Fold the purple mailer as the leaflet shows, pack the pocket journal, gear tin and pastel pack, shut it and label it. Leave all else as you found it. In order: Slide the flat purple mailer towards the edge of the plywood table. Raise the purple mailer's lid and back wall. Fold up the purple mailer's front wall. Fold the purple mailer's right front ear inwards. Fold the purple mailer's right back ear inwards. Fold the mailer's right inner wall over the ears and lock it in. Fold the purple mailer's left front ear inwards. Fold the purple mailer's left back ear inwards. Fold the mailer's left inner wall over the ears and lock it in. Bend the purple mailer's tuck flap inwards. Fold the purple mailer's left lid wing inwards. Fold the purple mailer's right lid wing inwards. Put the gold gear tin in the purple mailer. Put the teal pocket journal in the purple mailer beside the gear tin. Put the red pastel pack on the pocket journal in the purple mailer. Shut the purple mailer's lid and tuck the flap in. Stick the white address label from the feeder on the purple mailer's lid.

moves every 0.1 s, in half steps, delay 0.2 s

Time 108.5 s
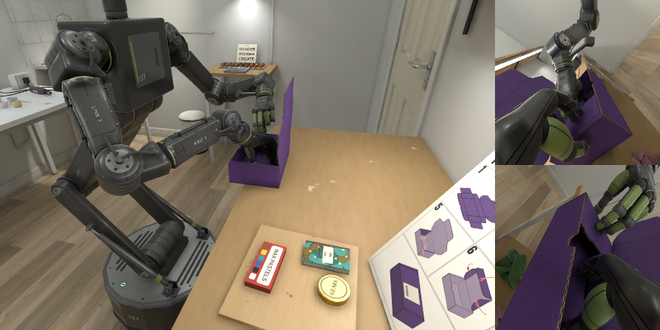C529 R512614447539590483547496588081t510498624i518594625m504594625r487594622l472596607e430577381 L510602481518594470525525593037t515479624i524426626m506428625r490460566l478461560e467583570

L502540499523498484500t501492499r500500497
L501526502t501493499i500502500l500500497
L503510501t501493499i500503500m500503500r500499498
L503504503498500501500t501492499i499504500m500503500r500499498l500499498
Lt501491498m500504499
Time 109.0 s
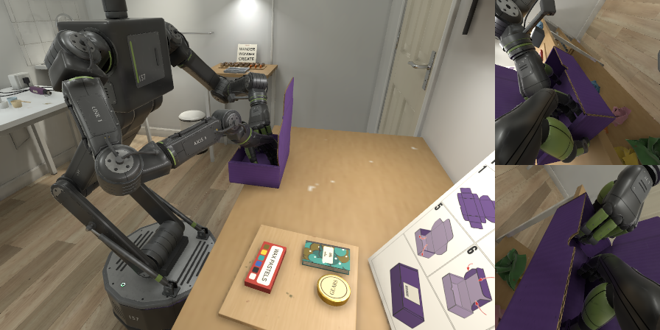C529 R512614447539590483547496588081t510498624i518594625m504594625r487594622l472596607e430577381 L511609481531595497525495597032t515476624i524427625m506431624r490460563l479461557e470583567

L503502503496500502500t501490498i499505499m500505498
Lt501489498i500506499m500506498r500500499
L503502501t501489498l500500499
L503500501498500501500t501488497i500505499m499506499
L503500501t502487497i500505499m499506499r500499499
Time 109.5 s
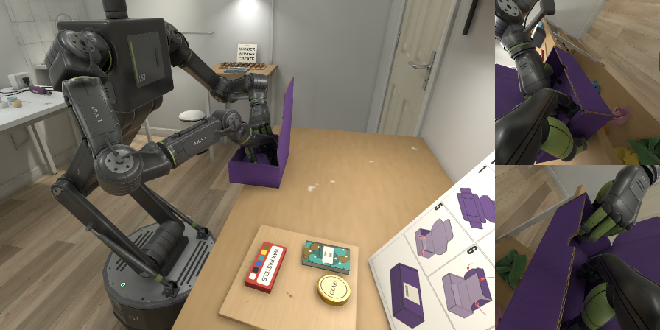C529 R512614447539590483547496588081t510498624i518594625m504594625r487594622l472596607e430577381 L511610482531595495525497597023t515471623i523432624m506434624r490459561l479460555e469583568

L503500501498500501500t502486497i499506499m500507498
L505500502498500501500t502485496i499507498m500508497r500499498l501499498
L505500502t502484495i499509498m500510496r500499498
L503500503498500501500t502483495i499509498m499511496r500499497l500499498
L503500503t502483494i499510498m499512496
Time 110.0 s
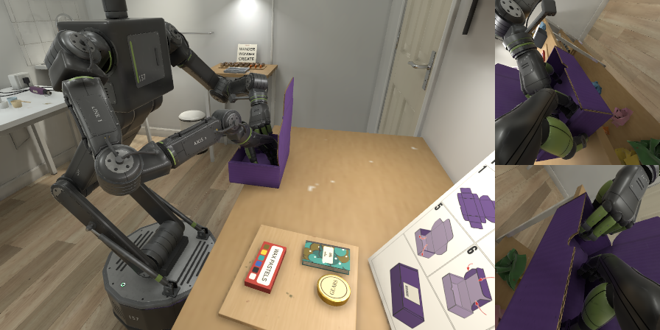C529 R512614447539590483547496588081t510498624i518594625m504594625r487594622l472596607e430577381 L511610483530595494525498597020t515469623i523433624m506435624r490458559l479459554e469583569

L503500503498500501500t502482494l500500499
L506500504t502481493i499511497m500513495r500500499l500500499
Lt502480493i499511497
L504500505500500500500t502479492i499512496m499514494
L504500505m499515494
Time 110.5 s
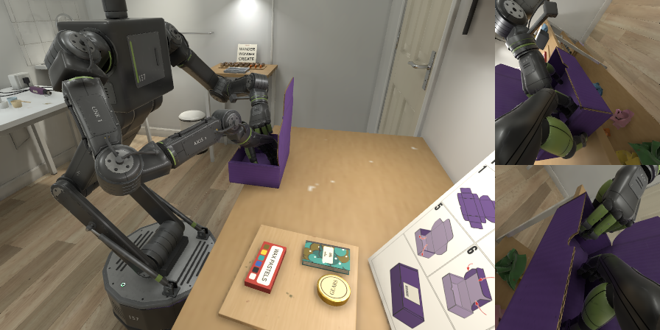C529 R511614447539590483547496588081t510498624i518594625m504594625r487594622l472596607e430577381 L511609483530595492525500597018t515467623i523433625m507435625r490457557l478459552e468583570

Lt502478492i498513496
Lt503477491i498513496m499515493
Lt503476490i498514496m499516493
Lt503475490m499516493
hold
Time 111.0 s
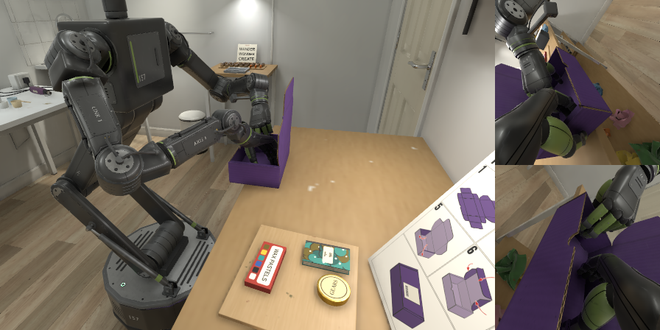C529 R512614447539590483547496588081t510498624i518594625m504594625r487594622l472596607e430577381 L511610483530595492525500597014t515465623i523436624m506437624r490457556l478459551e468582570

hold
Lt502474489i499512496m499515493
L503498501
hold
L504496500
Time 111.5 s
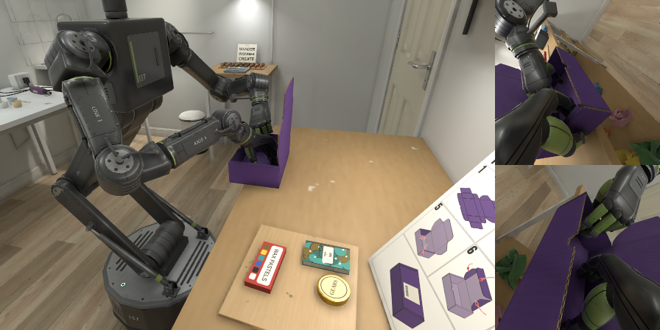C529 R512614447539590483547496588081t510498624i518594625m504594625r487594622l472596607e430577381 L511609484530595492526500597010t515464623i523438624m506439624r490457556l478459551e468582570

hold
hold
hold
hold
hold
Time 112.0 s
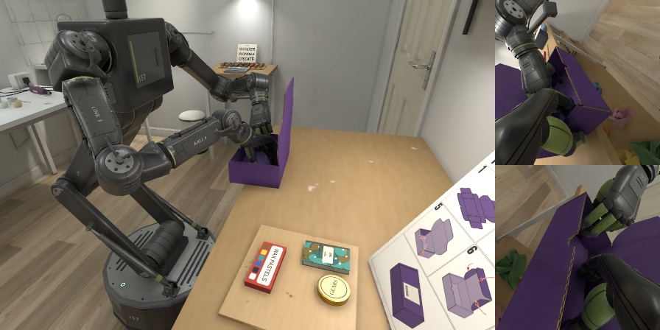C529 R512614447539590483547496588081t510498624i518594625m504594625r487594622l472596607e430577381 L511609484530595493526499597009t515464623i523439624m506441624r490457556l478459551e469582570

L503494501
hold
L504492498t502473488i498511496m500515493r500500499
hold
L502492499
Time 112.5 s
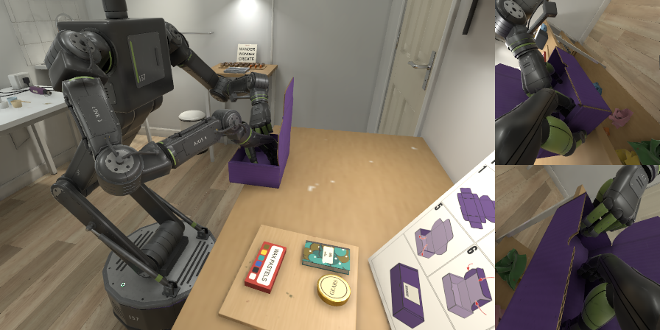C529 R512614447539591483547496588081t510498624i518594625m504594625r487594622l472596607e430577381 L511609484530595493526499597007t515463623i523441624m506442624r490457556l478459551e469582570

L502490499
Lt501473488i499508498m498513494
hold
hold
Lt501472487i499510496m499516492
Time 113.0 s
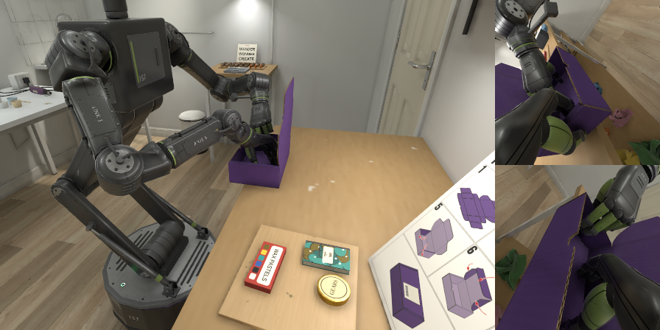C529 R512614447539591483547496588081t510498624i518594625m504594625r487594622l472596607e430577381 L512609484530595492525500597004t515462623i522443624m506443624r490456556l478459551e469582570

L501494497
L501498497502500510500
L503502497504500520500
R496524495500498504500 L503504497505500522500
L504510498508500523500t501470486i499508497m499514492
L506514498508498525500
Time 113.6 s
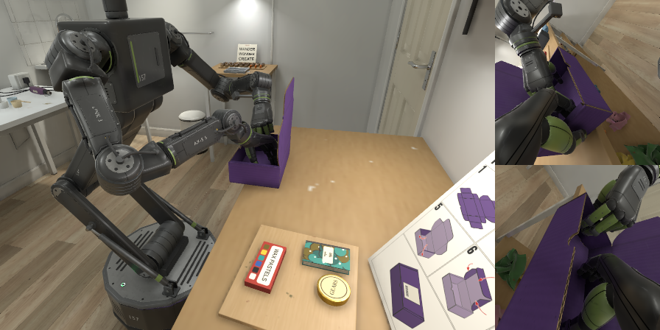C529 R512614447539590483547496588081t510498624i518594625m504594625r487594622l472596607e431577381 L512609484521597493526501597004t515463624i523444624m506445624r490456555l478459551e471581567

L506520500508498525500
L508524499507498527500i499506498
R498524496 L509530501507498527500t505467485i498509496m502511494
L507530501507498521500
hold
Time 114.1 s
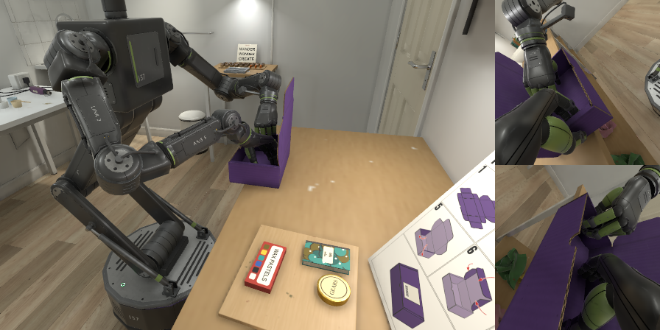C529 R511614447540590483547496588081t509499624i518595625m504594625r487594622l472596607e431577381 L511609483504600498526501597004t513466625i523446623m504447623r490457554l478459551e476579562

Lt505466484
hold
hold
R498528496 L503526503501498508500t502482494i500504498m499505497r500500501
R498532496 L502522504500498506500t499500500i500501500m500501500r500500501
R498536494 L502516504500498504500t500502500i500498500m500498500r500500501
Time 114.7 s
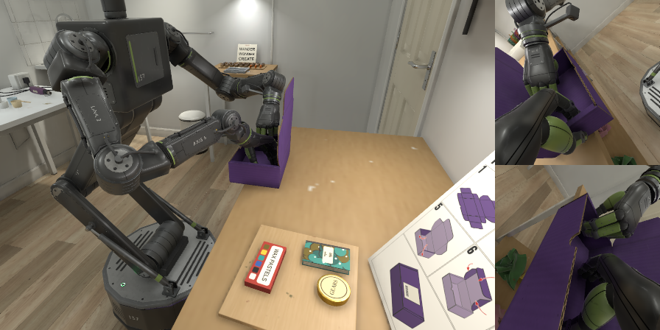C529 R511614447539590483547496588081t509498624i518595625m504594625r487594622l472596607e431577381 L512609483502600500526500597004t514466625i522447623m507447623r490457554l478459551e477579561

R498538494 L502512504500498504500t500504500i500496500m500496500r500500501
R497540493 L502508504501498502500t500508499i500489501m501489500r500502502l500500501
L502496506496498500500t500501499i500495501m500495500r500503503l501501504
R499540492 L503462512475498502500t500507499i501488501m499488501r499501506l500501503
L507428517450498506500i501492501r499501508l501503503
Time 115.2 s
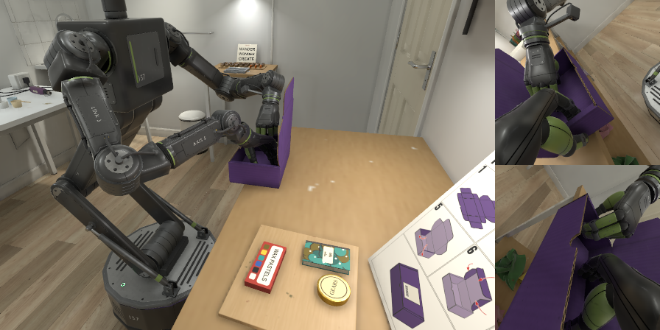C529 R511614448540590484547495588082t508497623i517594625m504594625r487594622l472596607e430577381 L512609483503600498525501597018t514472625i522439624m508439624r491458555l478459552e476579563

L518418523441488514500t500507500i501491501m499490501l501502503e461516532
L532426524441478525500t501505501i501495501m499494501r500500502l501501503
L546436522444468537500i500496501m500495501r500500502
L555444522446462547500t500504500i500496500m500496500r500500502l500500502
L558450523448460550500m500497500
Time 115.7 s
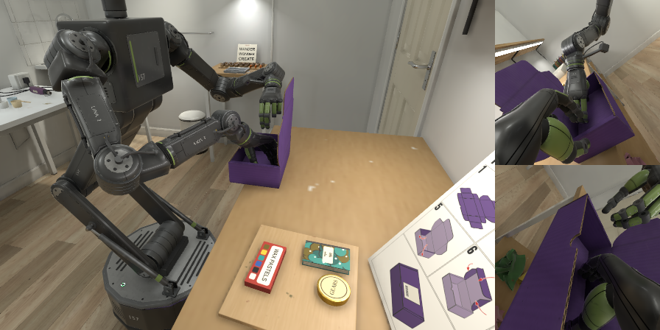C529 R511614448540590484547495588082t508497623i517593625m504594625r487594622l472596607e430577381 L516589487496588453510547587037t515480625i524428625m506427625r490459563l479461557e467583570

L558452523450458552500t500504500i500496500m500497500r500500502
L557450522449458550500l501499501
L554450520449458550500t500503500i500496500m500497500
L552452519448458550500i500498500
L546454511450460547500t500502500i500498500m500497500
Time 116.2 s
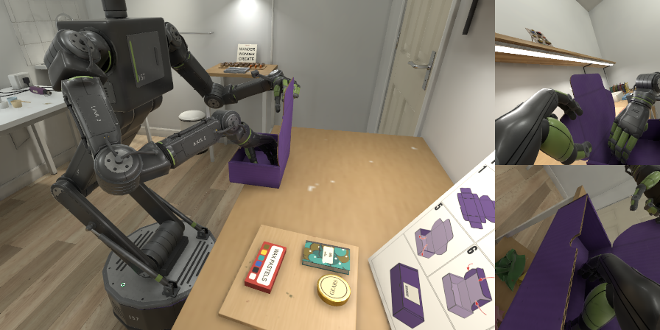C529 R512614448540590484547495588082t508496623i517593625m504594625r487594622l472596607e430577381 L531572492490549414452574547047t515484625i524422626m507423625r490459566l479461559e458591566

L532464482461470536500
L512476451476480521500m500499500e487516479
L497488427489490511500
L486498415
L482502410
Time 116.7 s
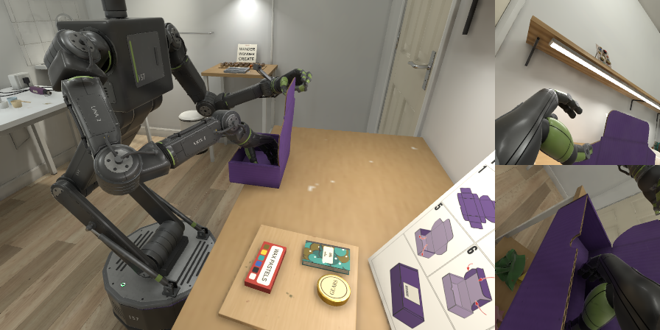C529 R511614448540590484547495588082t508496623i517593625m504594625r487594622l472596607e430577381 L539561488506515401421562504052t515487625i524420626m507419625r490459566l479461559e453597560

L483502418500500496500t500499500
L491504452501502478500t500494500i500503500m500503500r500500499
L496508486503506455500t500498500i500502500r500501500
L500508504504510442500t501494499i500504499m500503499r500500499
L500508506503510431500t500501500i500501500m500501500r500500501e527490476
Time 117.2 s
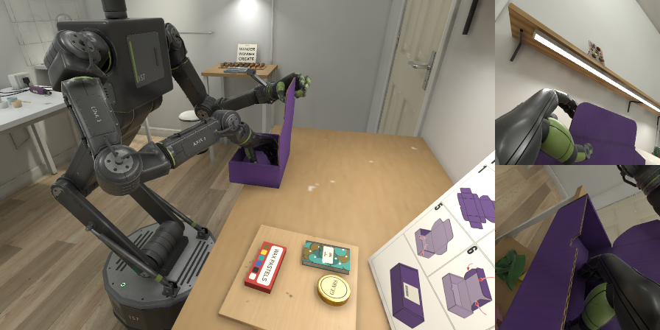C529 R511614448540590484547495588082t508497623i517593625m504594625r487594622l472596607e430577382 L534561469506514401429570506048t515484625i524421626m507421625r490459566l479461559e453600546

L499506509504510427500t500499500i500501500m500501500e543478504
L498500510505510430500t500501500e542478502
L497498508505508435500t497500500e542480491
L505502507505508439500i501502500
L514506503504508442500t492497500i501501500m500501500r500500499
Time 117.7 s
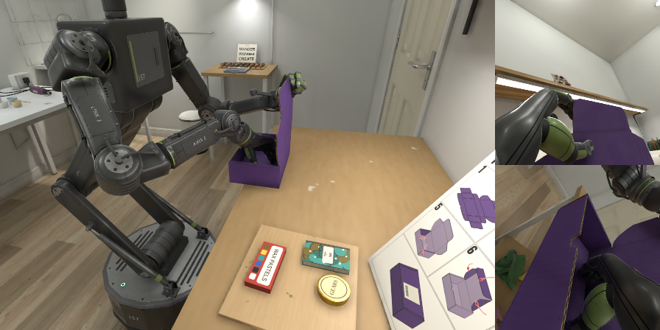C529 R511614448540590484547495588082t508497623i517593625m504594625r487594622l472596607e430577382 L532561471505514401485598513046t522484625i523423625m507423625r490460566l479461560e462596542

L522514500504506448500t491493499i501503500m500503500r500500498l500500498
L525524498504504459500t490494499m500504500r500500497
L524534496t490498500m500502500r500500497l500500497
L522546495503498501500i501504500m500501500r500500497
L514558496502496521500t493506501l500499498
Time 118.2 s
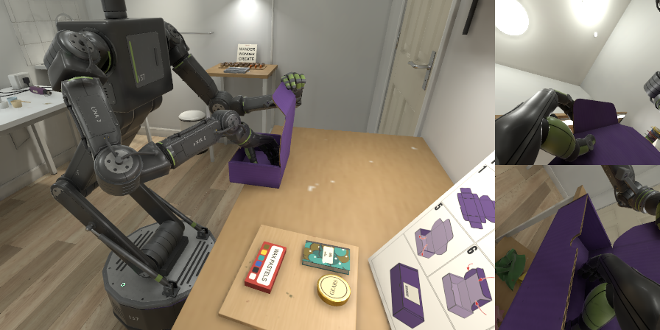C529 R511614448540590484547495588082t508497623i517594625m504594625r487594622l472596607e430577382 L534564472505513401529595514034t523474623i523422626m507426625r490460564l479461558e473588538

L507562497501494534500t495507501r500499499
L506560493503494538500t496507501i500508500
L505566491502496536500i500508499m500501499r500502500l501501501
L502564490502498525500t497505500m500502499r501504501l501501502
L499550498503500507500t497503500i499510499m500504499
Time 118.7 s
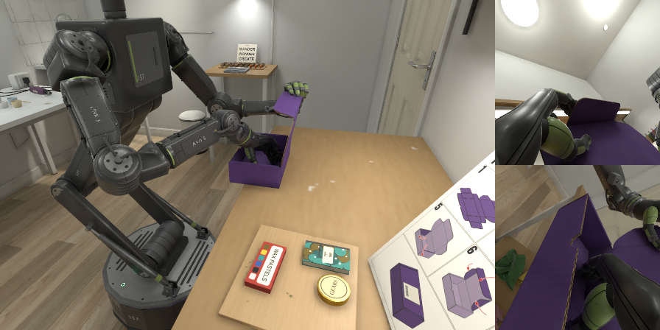C529 R511614448540590483547495588082t508497623i517594625m504594625r487594622l472596607e430577382 L536570472506513401510599514041t518475624i524416626m507423626r489453564l478460556e469591538

L493522514503504486500t497502500i499511499r501506499
L495494539501504482500t497499500i499512499m499507499l500499499e500498530
L509474572497498508500t497497499i499512499m499508498r500503496l500500498e491502550
L520460594495494535500t498499500m500505499r500500497l500500498
L526460602496492552500t498508501i500501500m500497500r500502502l500501502
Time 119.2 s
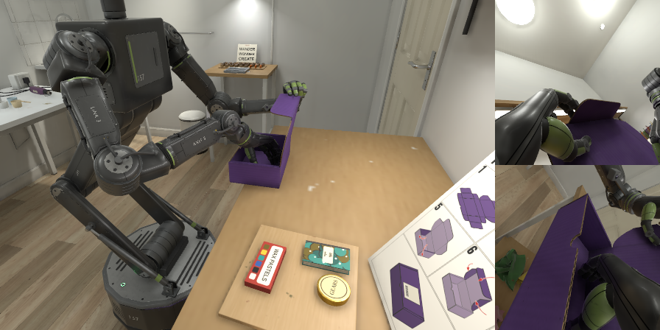C529 R511614448540590484547495588082t508497623i517594625m504594625r487594622l472596607e430577382 L535568478506516401516597516038t518475624i524420626m506425625r490457565l479460557e469591545

L531474584498492562500t498511501i500496500m500495501
L535514542503494575500t499508500
L538546508508498586500t500503500m500498500l500500502e480496550
L538558493509498587500i500499500e491488551
L538558493511498587500i500499500m500499500e500478552
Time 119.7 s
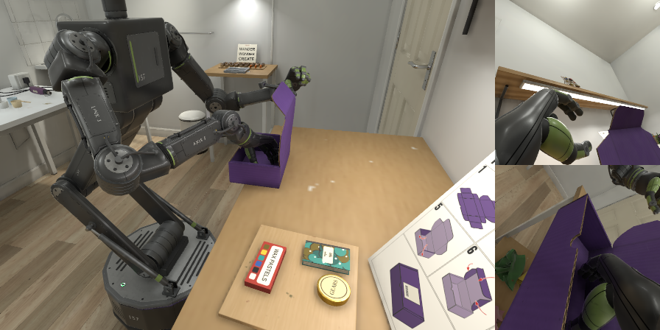C529 R511614448540590484547495588082t508497623i517593625m504594625r487594622l472596607e430577381 L542565498502519402459590516045t515484624i523424625m506424625r490459566l479461558e463591560

L538558493511498587500e513466551
L538558493511498587500t500501500i500499500m500499500
L536560493511498589500
L529550481510498576500
L511532450507498547500
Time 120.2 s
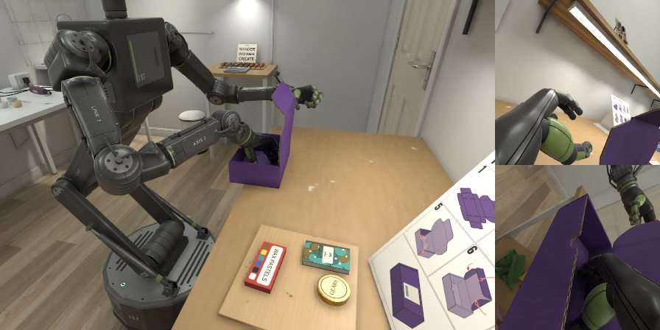C529 R511614448540590484547495588082t508497623i517593625m504594625r487594622l472596607e430577381 L551581497485522404407529521046t515484624i523422625m506422625r490459566l478461559e467581573

L494516435502500521500
L482506453501500508500
L473502483
L456502503e471496540
L444500511e463494551
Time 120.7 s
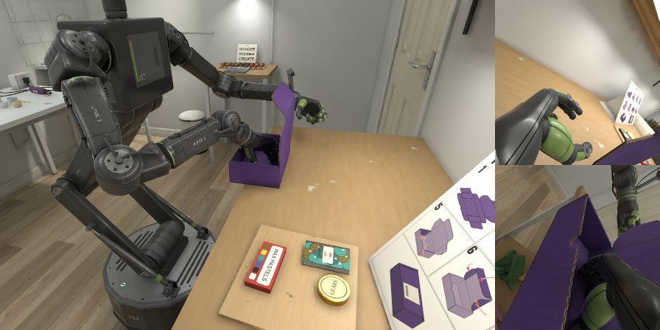C529 R512614448540590484547495588082t508497623i517593625m504594625r487594622l472596607e430577382 L550586487479520404402498521047t515484624i523422625m506422625r490459566l478461559e469579574

L441500505e464496543
L449500493e472496531
L459502476t501504500
L470502460t501500500i500501500m500501500
L483502449t501495500i500503500m500503500r500500498l501499499
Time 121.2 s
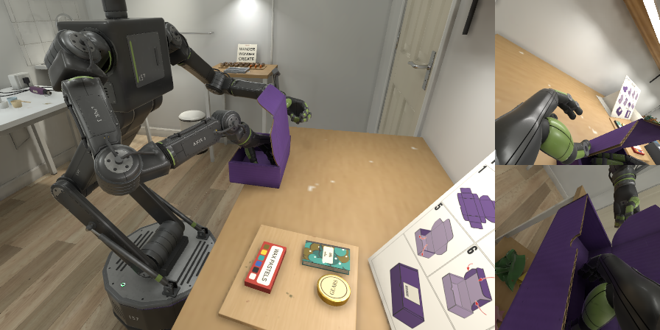C529 R512614448540590484547495588082t508496623i517593625m504594625r487594622l472596607e430577381 L535586487480521404402498520043t514480624i523422625m506422625r490459566l478461559e462577584

L494500446t501488499i500506500m500506499r500500497l501500497
L504502448t502478495i499511498m500511497r500500497l501500497
L510504457t502479494i499511498m500511497r500500497l501500497
L512504467t502476491i499514497m500513496r500500497l501499497
L511502476t501487496i499508499m500507499r500500497
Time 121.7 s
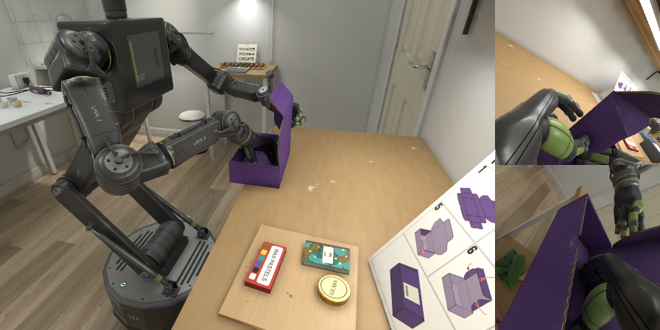C529 R512614448540590484547495588082t508496623i517593625m504594625r487594622l472596607e430577381 L532586475479520404402498521021t516467622i523431624m506431623r490460563l479461557e466577579

L507500480t501488496i499509498m500507499r500500497l500500498
L505500485t501490497i499508498m500506499r500499497l500500498
L502502484t501490497i500509498m500508499l500499498
L499502481t502488496i500509498m499507498r500499498
L497502477t502486494i499510497m499508497r500499498l500499499
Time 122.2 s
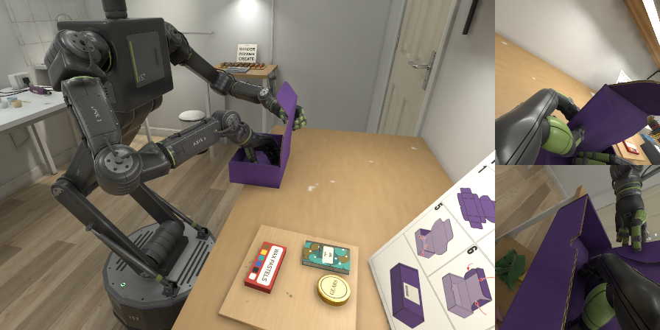C529 R512614448540590484547495588082t508496623i517593625m504594625r487594622l472596607e430577381 L533586471480520404402498520001t516456619i522439623m506440622r490459559l479460553e469577577

L495502478t503484493i499512496m499510496
Ll500499499
L494502481r499499499
hold
hold
